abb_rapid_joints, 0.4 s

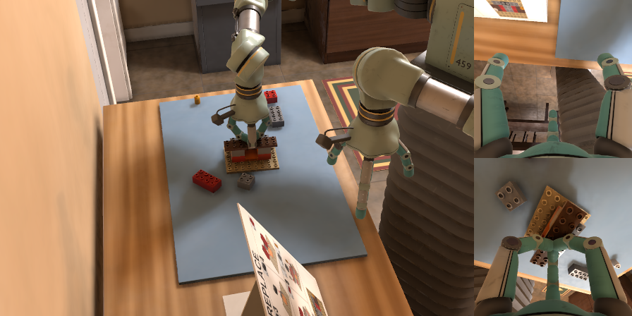R joints 82 70 -95 113 -127 96 -37, 413 -384 62, 0 0 -100, -62 -78 0, 0, tips 0 -6 131, 5 3 131, -6 3 131. L joints 100 12 -85 90 -121 120 -52, 483 -2 244, 0 0 -100, 0 -100 0, 142, tips 0 82 147, 71 -41 147, -71 -41 147. Torso joints 392. Base. Camera 1209 457 1066, -49 -55 -67, -72 69 -4
T_ROB_R: MoveAbsJ [82.0,69.9,-94.5,113.0,-126.6,95.9,-36.7], vmax, fine, tool0;
T_ROB_R: g_MoveTo 0.0;
T_ROB_R: Set_thumb [0.0,-6.2,130.7];
T_ROB_R: Set_index [5.2,3.2,131.2];
T_ROB_R: Set_middle [-5.8,3.1,131.1];
T_ROB_L: MoveAbsJ [99.9,12.0,-84.7,89.7,-121.2,120.2,-52.1], vmax, fine, tool0;
T_ROB_L: g_MoveTo 142.1;
T_ROB_L: Set_thumb [0.0,82.0,146.6];
T_ROB_L: Set_index [71.1,-41.0,146.5];
T_ROB_L: Set_middle [-71.1,-41.0,146.5];
Set_torso [391.7];
Set_base [0.0,0.0,0.0];

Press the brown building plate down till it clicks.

T_ROB_R: MoveAbsJ [84.6,70.6,-93.8,114.3,-126.1,99.3,-38.0], vmax, fine, tool0;
T_ROB_R: g_MoveTo 19.4;
T_ROB_R: Set_thumb [0.0,-18.1,132.4];
T_ROB_R: Set_index [15.3,8.9,133.0];
T_ROB_R: Set_middle [-14.8,9.8,132.9];
T_ROB_L: MoveAbsJ [100.0,12.3,-84.5,90.5,-121.2,120.3,-51.6], vmax, fine, tool0;
Set_base [0.1,0.0,0.0];
